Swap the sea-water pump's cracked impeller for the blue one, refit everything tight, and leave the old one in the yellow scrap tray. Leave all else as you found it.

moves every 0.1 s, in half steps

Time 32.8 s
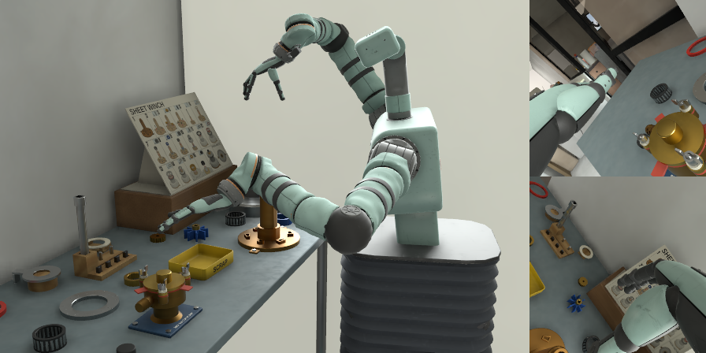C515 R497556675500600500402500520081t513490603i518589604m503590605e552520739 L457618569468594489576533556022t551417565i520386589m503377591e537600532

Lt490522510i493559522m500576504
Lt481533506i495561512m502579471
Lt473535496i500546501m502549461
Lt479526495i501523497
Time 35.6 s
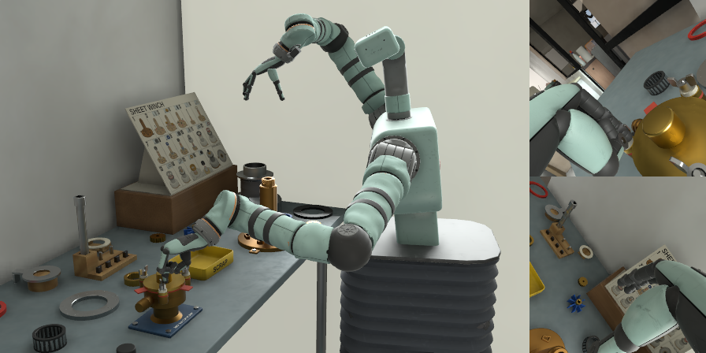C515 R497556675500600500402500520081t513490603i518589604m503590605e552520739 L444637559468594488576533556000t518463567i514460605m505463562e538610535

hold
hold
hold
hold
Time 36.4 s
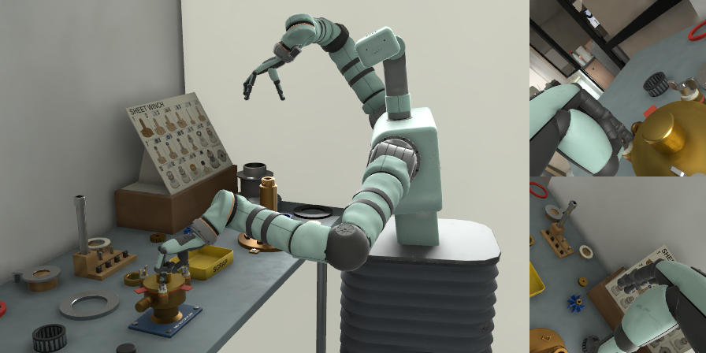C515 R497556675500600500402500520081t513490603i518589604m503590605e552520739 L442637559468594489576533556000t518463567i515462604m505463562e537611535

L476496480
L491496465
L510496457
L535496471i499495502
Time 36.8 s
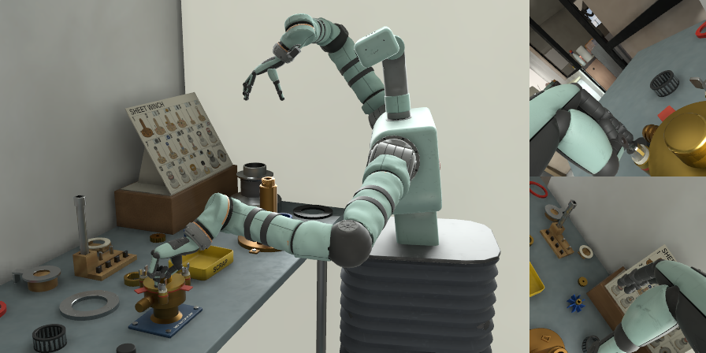C515 R497556675500600500402500520081t513490603i518589604m503590605e552520739 L441637552468594489576533556000t518463568i515461604m505463562e538609534

L551496495i499495502
L542494524
L520494544i500501500
L486496545
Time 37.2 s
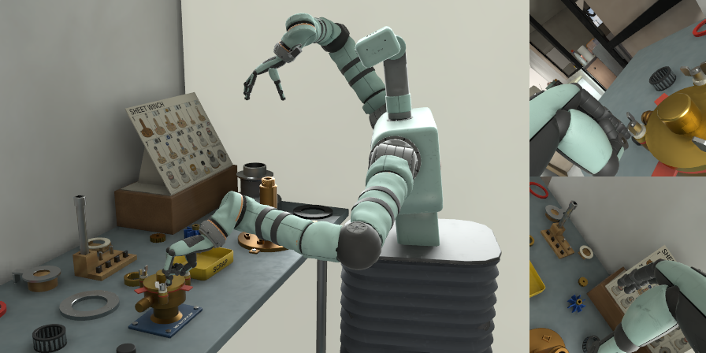C515 R497556675500600500402500520081t513490603i518589604m503590605e552520739 L447637556468594488576533556000t518463568i514456606m505463562e542608532

L461496528
L456496500i500502499
L467496471i500501500e488488501
L498496456i500500501
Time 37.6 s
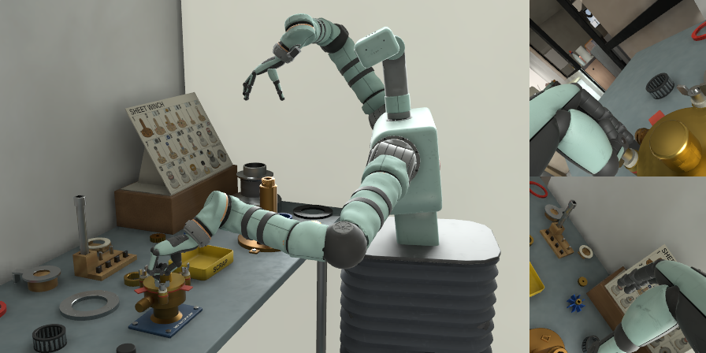C515 R497556675500600500402500520081t513490603i518589604m503590605e552520739 L439637555468594489576533556000t518463568i515464603m505463562e536610536

L528496459
L546494482i499496501
L549494513
L528496539i499497501
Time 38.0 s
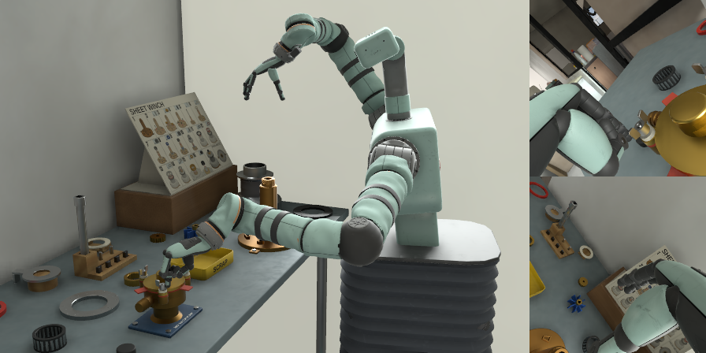C515 R497556674500600500402500520081t513490603i518589604m503590605e552520739 L447637553468594488576533556000t518463568i514460605m505463562e543606531

L499496550
L470496537
L455496512i500501500
L462496480
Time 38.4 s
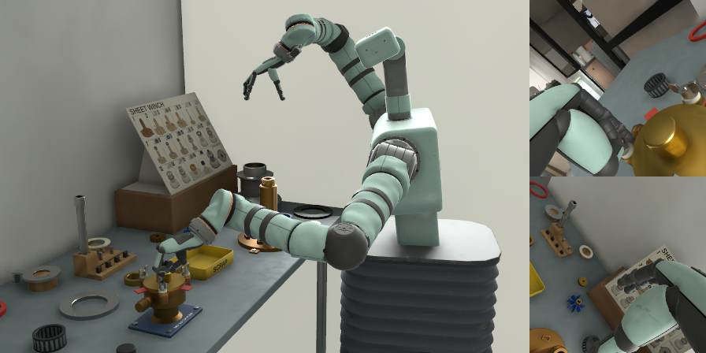C515 R497556675500600500402500520081t513490603i518589604m503590605e552520739 L440637558468594489576533556000t518463568i515461604m505463562e536610536

L484496456
L516496455i499497501e526472478
L541494470
L548494501i499497501
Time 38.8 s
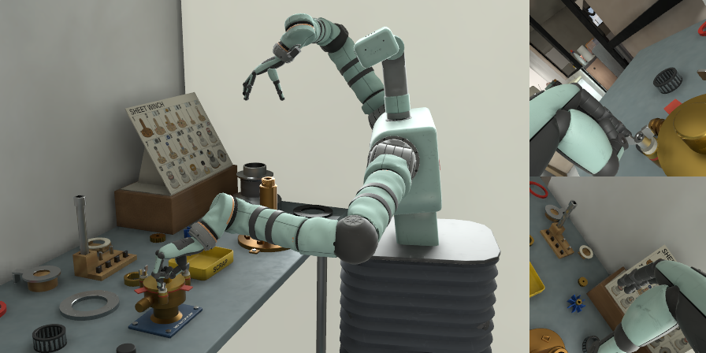C515 R497556675500600500402500520081t513490603i518589604m503590605e552520739 L444636551468594489576533556000t518463568i514457605m505463562e541605532

L541496530i500499500
L512496545
L479496546i500503499
L460496522i500501500
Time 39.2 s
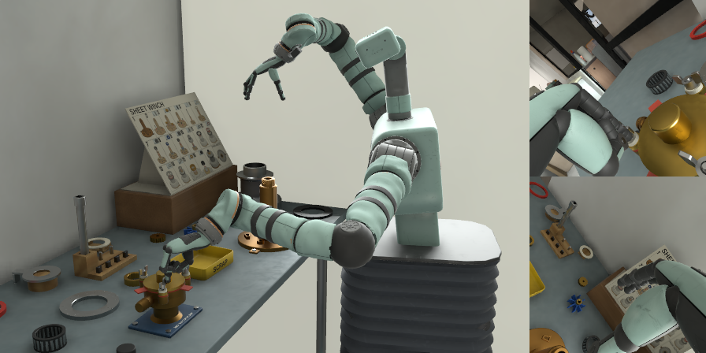C515 R497556675500600500402500520081t513490603i518589604m503590605e552520739 L444636558468594488576533556000t518463568i515461604m505463562e539608534

L456496494i500499500
L475496467i500498501
L502496454i499497501
L532496463i499495502
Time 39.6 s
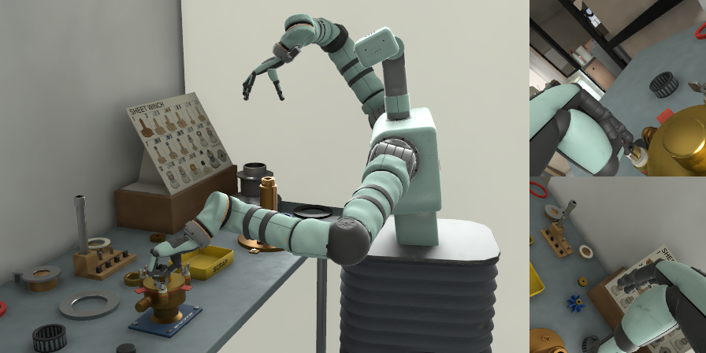C515 R497556675500600500402500520081t513490603i518589604m503590605e552520739 L440636552468594489576533556000t518463568i515462604m505463562e537608534

L550494485i499495502e539472476
L544494518
L526494543
L494496546
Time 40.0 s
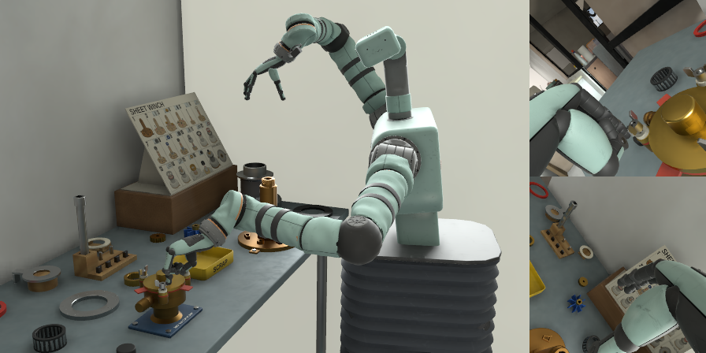C515 R497556675500600500402500520081t513490603i518589604m503590605e552520739 L447636556468594488576533556000t518463568i514455606m505463562e542605531

L466496535
L457496506i500503499
L464496476i500503499
L489496465
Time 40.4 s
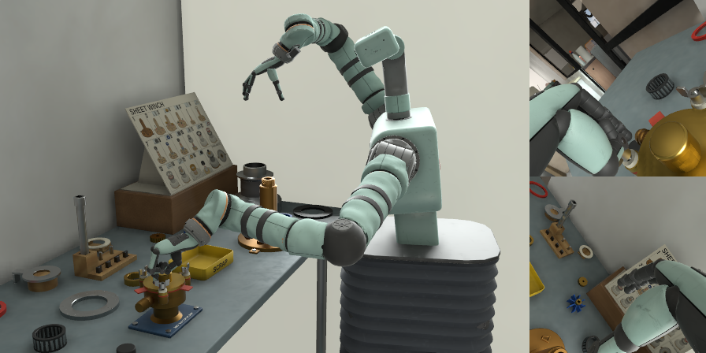C515 R497556675500600500402500520081t513490603i518589604m503590605e552520739 L439636555468594489576532556000t518463568i514459605m505463562e536608535

L511494469i500501500
L518496480
L515496491
L510496499
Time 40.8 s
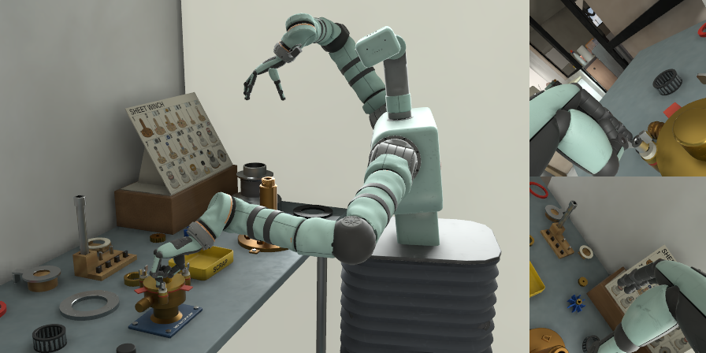C515 R497556675500600500402500520081t513490603i518589604m503590605e552520739 L442636551468594489576533556000t518463568i515460604m505463562e539606533

hold
hold
hold
hold
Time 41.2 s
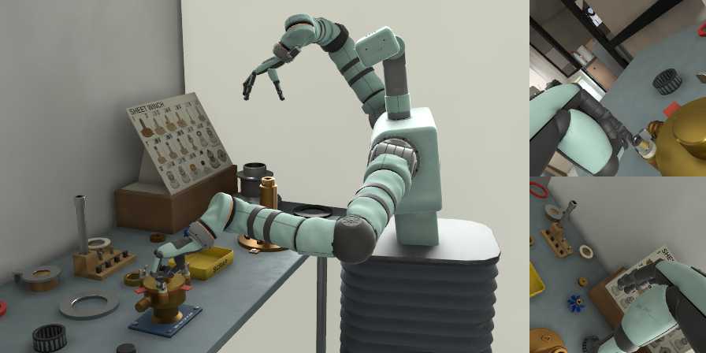C515 R497556675500600500402500520081t513490603i518589604m503590605e552520739 L442636551468594489576533556000t518463568i515461604m505463562e540606533

hold
L496494504
L489490507
L491480507
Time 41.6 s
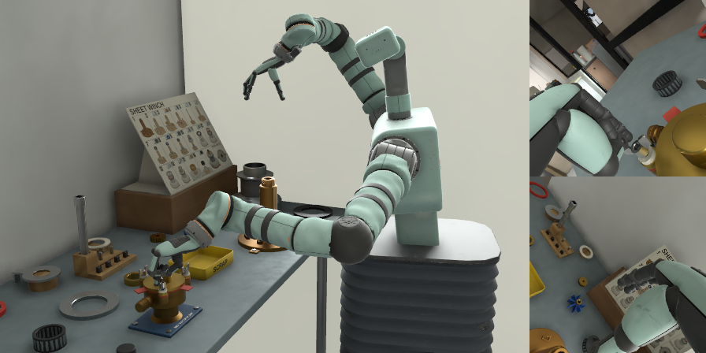C515 R497556675500600500402500520081t513490603i518589604m503590605e552520739 L440635552468594489576533556000t518463568i515461604m505463562e538606533

L495470510
L493464527
L489466549
L483478575e448518535
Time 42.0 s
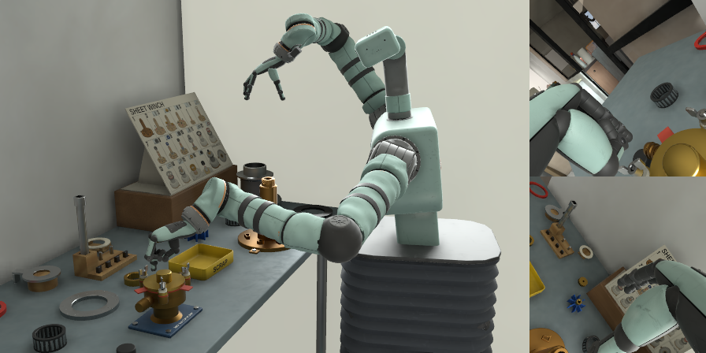C515 R497556675500600500402500520081t513490603i518589604m503590605e552520739 L438629559468594488576533556000t518463568i515461604m505463562e533606536

L477494588
L481512574
L489526551
L497528526
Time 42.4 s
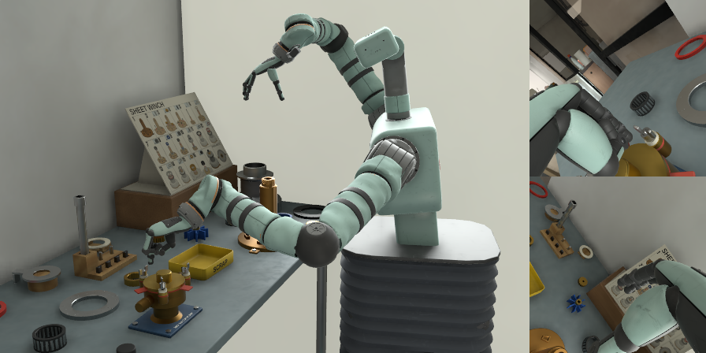C515 R497556675500600500402500520081t513490603i518589604m503590605e552520739 L433633574468594488576533556000t518463568i515461604m505463562e524613545

L503524508
L504518500
L502512502
L499504510
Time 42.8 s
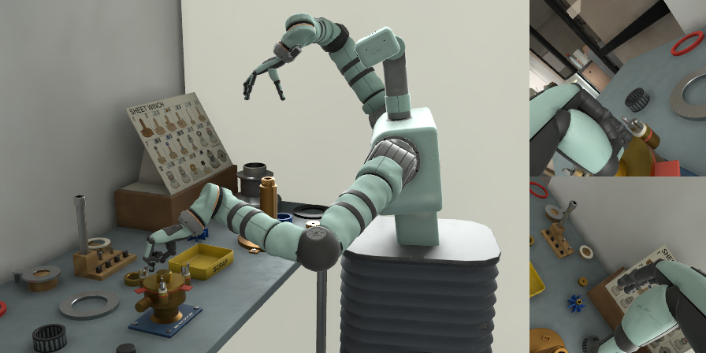C515 R497556675500600500402500520081t513490603i518589604m503590605e552520739 L434638574468594489576533556000t518463568i515461604m505463562e524615546

L494498518
L490496517
L489496513
L487496509
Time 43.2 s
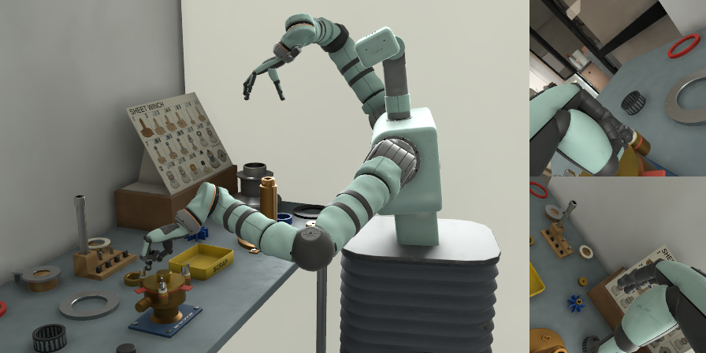C515 R497556675500600500402500520081t513490603i518589604m503590605e552520739 L431638577468594488576533556000t518463568i515461604m505463562e522616549

L485496509
L487496505i500498501
L492494503
L506494503
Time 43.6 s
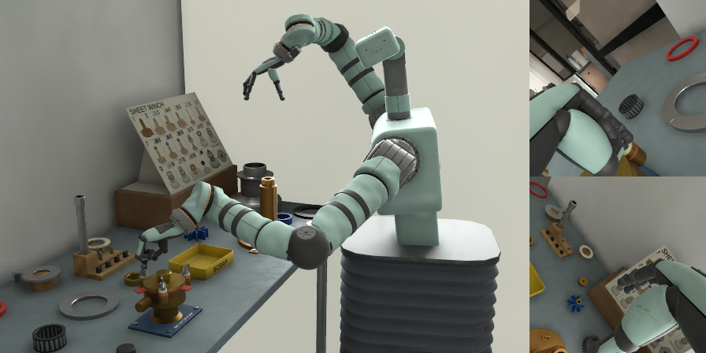C515 R497556675500600500402500520081t513490603i518589604m503590605e552520739 L428637578468594489576533556000t518463568i515462604m505463562e520616551

L520494502i499496501
hold
L508496501i499500500
L504496502i500502500
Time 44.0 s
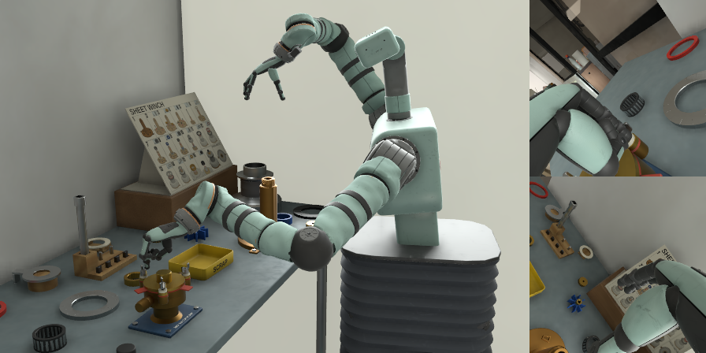C515 R497556675500600500402500520081t513490603i518589604m503590605e552520739 L431637577468594488576533556000t518463568i514459605m505463562e521617550

Li500501500
hold
hold
L494496501
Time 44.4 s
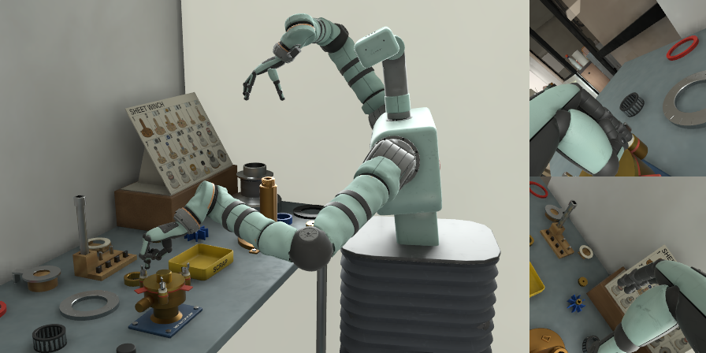C515 R497556675500600500402500520081t513490603i518589604m503590605e552520739 L431637578468594488576533556000t518463568i514460605m505463562e521617550

L482496500
L477496492
L476494480e490484501
L491494465e504480484
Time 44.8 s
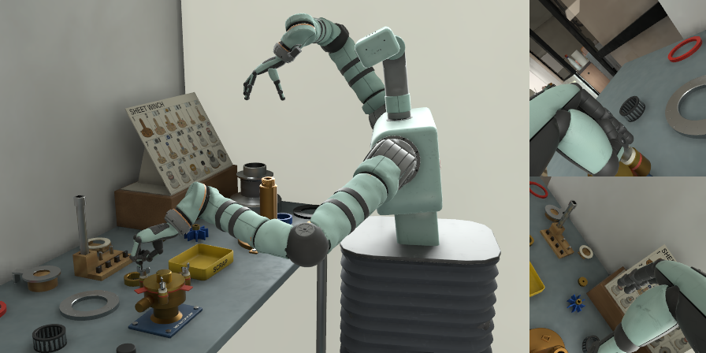C515 R497556675500600500402500520081t513490603i518589604m503590605e552520739 L426637575468594489576533556000t518463568i515464603m505463562e519615551

L510496457
L533496469i499495502
L549496493i499495502
L542494524
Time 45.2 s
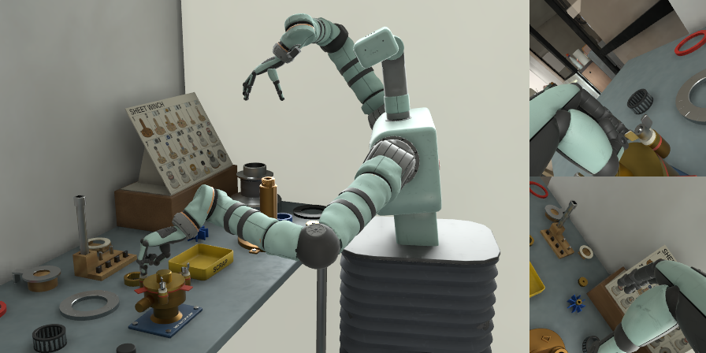C515 R497556675500600500402500520081t513490603i518589604m503590605e552520739 L432637571468594489576533556000t518463568i514455606m505463562e524613545

L520494546
L486496545i500501500
L461496530i500502499
L456496500i500502500
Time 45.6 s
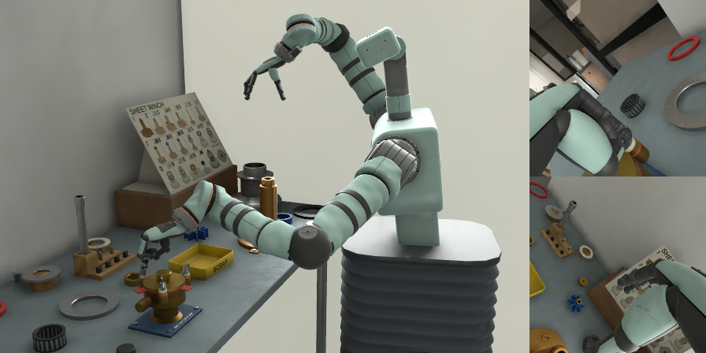C515 R497556675500600500402500520081t513490603i518589604m503590605e552520739 L428637577468594488576533556000t518463568i514460605m505463562e520616550

L467496471i500502500
L498496456e514480477
L526496458i499497501
L546494482i500498501
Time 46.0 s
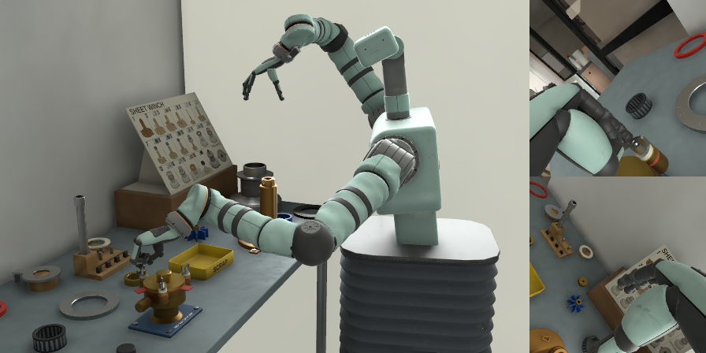C515 R497556675500600500402500520081t513490603i518589604m503590605e552519739 L428637570468594489576533556000t518463568i515461604m505463562e522613547

L551494511i500498501
L529494537i500499500
L499496550
L470496537
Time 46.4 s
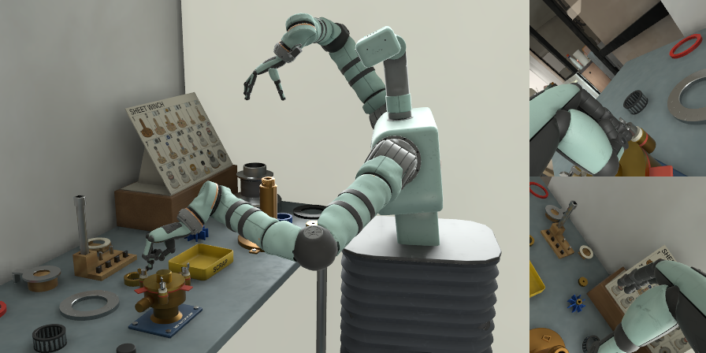C515 R497556675500600500402500520081t513490603i518589604m503590605e552520739 L432637576468594488576533556000t518463568i515460604m505463562e523615547

L454496514
L464496482i500498501
L484496458i500498501
L514496455e521482468
